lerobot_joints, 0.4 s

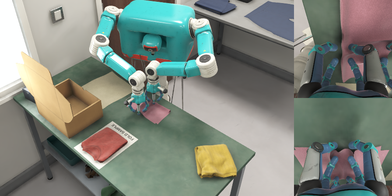R joints 93 11 -93 68 -84 71 53, 461 41 25, 1 0 -100, -93 -37 -1, 37, tips 0 -25 123, 25 0 123, 0 25 123, -25 0 123. L joints 81 38 -88 116 -102 76 116, 352 90 27, 1 0 -100, 93 36 1, 37, tips 0 25 123, 25 0 123, 0 -25 123, -25 0 124. Torso joints 412. Base. Camera 1713 574 1257, -71 -27 -64, -34 94 -3
{"right_j1.pos": 92.9, "right_j2.pos": 10.9, "right_j3.pos": -93.5, "right_j4.pos": 68.1, "right_j5.pos": -83.7, "right_j6.pos": 70.5, "right_j7.pos": 52.7, "right_grip.pos": 29, "right_thumb_x.pos": 0.0, "right_thumb_y.pos": -25.1, "right_thumb_z.pos": 123.0, "right_index_x.pos": 25.4, "right_index_y.pos": 0.0, "right_index_z.pos": 123.0, "right_middle_x.pos": 0.0, "right_middle_y.pos": 25.1, "right_middle_z.pos": 123.2, "right_ring_x.pos": -25.4, "right_ring_y.pos": 0.0, "right_ring_z.pos": 123.2, "left_j1.pos": 81.4, "left_j2.pos": 38.1, "left_j3.pos": -87.8, "left_j4.pos": 115.8, "left_j5.pos": -101.6, "left_j6.pos": 75.5, "left_j7.pos": 116.2, "left_grip.pos": 29, "left_thumb_x.pos": 0.0, "left_thumb_y.pos": 25.2, "left_thumb_z.pos": 123.5, "left_index_x.pos": 24.9, "left_index_y.pos": 0.0, "left_index_z.pos": 123.4, "left_middle_x.pos": 0.0, "left_middle_y.pos": -24.9, "left_middle_z.pos": 123.4, "left_ring_x.pos": -25.5, "left_ring_y.pos": 0.0, "left_ring_z.pos": 123.6, "t1.pos": 411.9, "forward.pos": 0.0, "left.pos": 0.0, "turn_left.pos": 0.0}

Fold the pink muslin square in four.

{"right_j1.pos": 95.2, "right_j2.pos": 14.2, "right_j3.pos": -91.9, "right_j4.pos": 72.1, "right_j5.pos": -82.0, "right_j6.pos": 72.5, "right_j7.pos": 53.5, "right_grip.pos": 29, "right_thumb_x.pos": 0.0, "right_thumb_y.pos": -24.9, "right_thumb_z.pos": 122.9, "right_index_x.pos": 25.8, "right_index_y.pos": 0.0, "right_index_z.pos": 123.2, "right_middle_x.pos": 0.0, "right_middle_y.pos": 24.3, "right_middle_z.pos": 123.2, "right_ring_x.pos": -24.9, "right_ring_y.pos": 0.0, "right_ring_z.pos": 123.1, "left_j1.pos": 83.6, "left_j2.pos": 41.4, "left_j3.pos": -85.3, "left_j4.pos": 118.6, "left_j5.pos": -97.9, "left_j6.pos": 77.4, "left_j7.pos": 115.5, "left_grip.pos": 29, "left_thumb_x.pos": 0.0, "left_thumb_y.pos": 25.8, "left_thumb_z.pos": 123.7, "left_index_x.pos": 24.7, "left_index_y.pos": 0.0, "left_index_z.pos": 123.4, "left_middle_x.pos": 0.0, "left_middle_y.pos": -24.5, "left_middle_z.pos": 123.6, "left_ring_x.pos": -25.3, "left_ring_y.pos": 0.0, "left_ring_z.pos": 123.7, "t1.pos": 411.9, "forward.pos": 0.1, "left.pos": 0.0, "turn_left.pos": 0.0}
